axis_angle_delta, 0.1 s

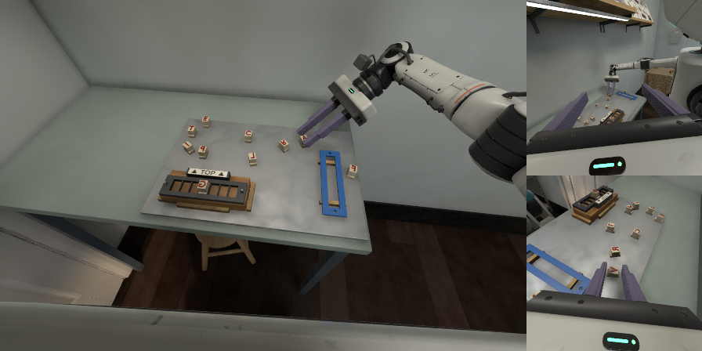R 580 -88 38, -24 70 -67, 95 32 0, 35. L 253 290 347, 55 -81 -18, -82 -57 6, 128. Base. Camera 143 4 442, 59 3 -80, 5 -100 0

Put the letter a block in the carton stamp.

right position: 0.0 0.0 0.0; gripper: 0.1
